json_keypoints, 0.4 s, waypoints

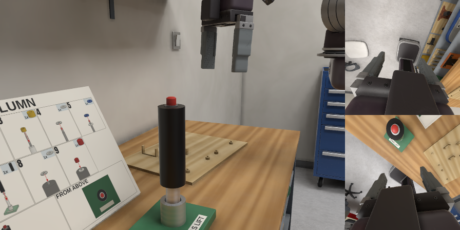R 322 -414 324, 4 -4 -100, -62 -78 0, 94. L 382 157 231, 0 0 -100, 0 -100 0, 94. Base. Camera 879 -250 356, -88 -43 -22, -44 90 -2
{"right": {"points": [317.2, -409.7, 444.0, 357.8, -370.0, 323.9, 286.7, -458.9, 324.5]}, "left": {"points": [382.7, 157.1, 351.2, 382.4, 100.3, 231.1, 382.4, 214.3, 231.3]}, "base": [0.0, 0.0, 0.000]}

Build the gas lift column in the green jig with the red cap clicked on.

{"done": true}
